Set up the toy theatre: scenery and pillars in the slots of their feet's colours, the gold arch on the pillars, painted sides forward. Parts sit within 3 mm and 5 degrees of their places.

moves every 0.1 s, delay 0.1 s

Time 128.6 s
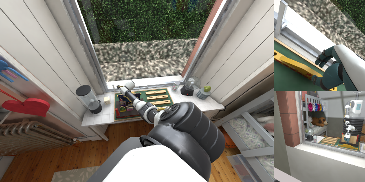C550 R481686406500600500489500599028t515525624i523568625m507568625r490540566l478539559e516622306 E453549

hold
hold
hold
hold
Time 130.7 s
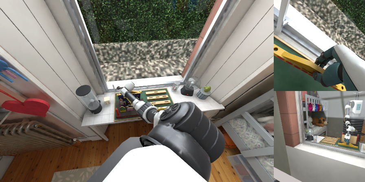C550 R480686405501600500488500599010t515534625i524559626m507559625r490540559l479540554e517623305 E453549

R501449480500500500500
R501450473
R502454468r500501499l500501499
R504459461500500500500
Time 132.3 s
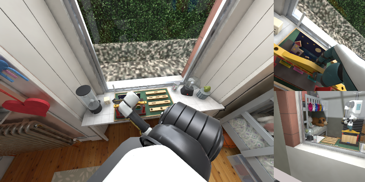C550 R488655349500600501489500599010t515534624i523559626m507559625r490542557l479542552e537636264 E453549

hold
hold
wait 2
R497501496
hold
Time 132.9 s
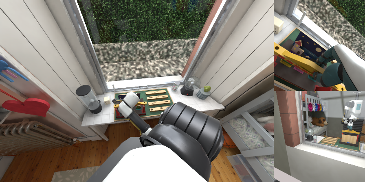C550 R487655349500600500489500599010t515534624i523559626m507559625r490542557l479542552e537636264 E453549

hold
hold
hold
R499502497500499500500
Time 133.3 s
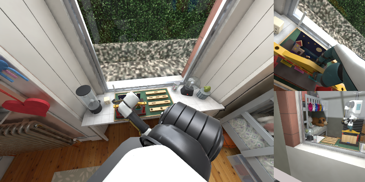C550 R487655349500600500489500599010t515534624i523559626m507559625r490542557l479542552e536636263 E453549

R498505497
R498507496500499501500
R498507496500499501500
R499506497
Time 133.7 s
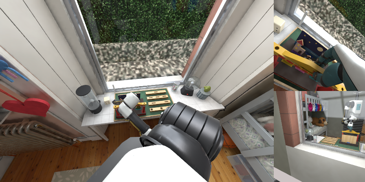C550 R487657348499600500488500599010t515534624i523559626m507559625r490542557l479542552e538636262 E453549

R499506498
R498507498
R498507497
R499507497
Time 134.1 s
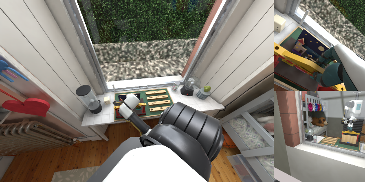C550 R487660348499600500487500599010t515534624i523559626m507559625r490542557l479542552e538636262 E453549

R499506497
R499507498
R498506498
hold
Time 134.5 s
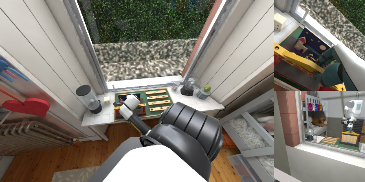C550 R487662348499600500487500599010t515534624i523559626m507559625r490542557l479542552e538636261 E453549

hold
Rt501507499i500496499m499497499
Rt500503499i500498499m500499499
Rt500499500i500501500m500501500
Rt500497500i499503500m500503500
Rt500496500i500505500m500505500
Rt500486500i500514500m500514500r500498502l500499502
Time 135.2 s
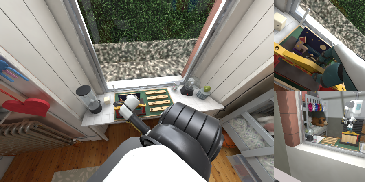C550 R487662348499600500487500599016t515531625i523562625m507562625r490542557l479542552e538636261 E453549

Rt500486500i500515500m500514500r500497503l500500503
Ri500511500r500499506l500499504
Rr500500505
Rr500500503
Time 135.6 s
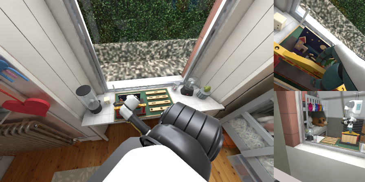C550 R487662348499600500487500599043t515518625i523576626m507575625r490540562l478541555e538636261 E453549

Rr500500502l500500502
Rr500500502
hold
R499493498r500500502l500500501
R499482499l501499502
R497470505
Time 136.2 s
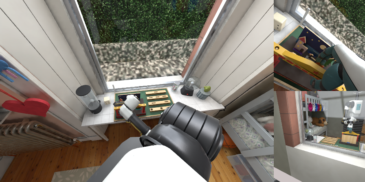C550 R487662348499600500487500599044t515517625i523577626m507576625r490540565l478540558e538636261 E453549

R495463512
R495466516
R496475514
R498486508
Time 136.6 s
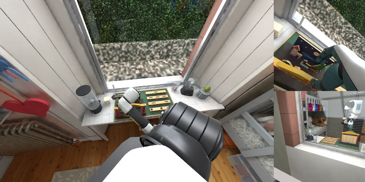C550 R486649353499600500487500599044t515517625i523577626m507576625r491540566l479540559e536635272 E453549

hold
hold
hold
hold
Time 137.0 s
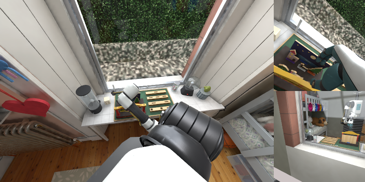C550 R486645356499600499487500599044t515517625i523577626m507576625r491540566l479540559e537634276 E453549

hold
hold
hold
hold
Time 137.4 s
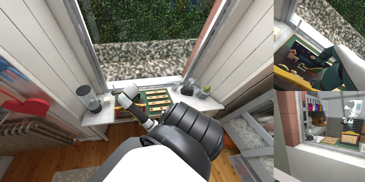C550 R486645356499600500487500599044t515517625i523577626m507576625r491540566l479540559e537634276 E453549

hold
hold
hold
hold
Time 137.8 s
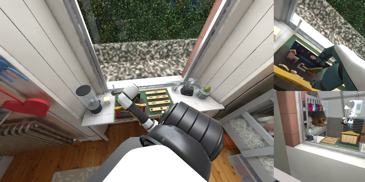C550 R486645356499600500487500599044t515517625i523577626m507576625r491540566l479540559e537634276 E453549

done
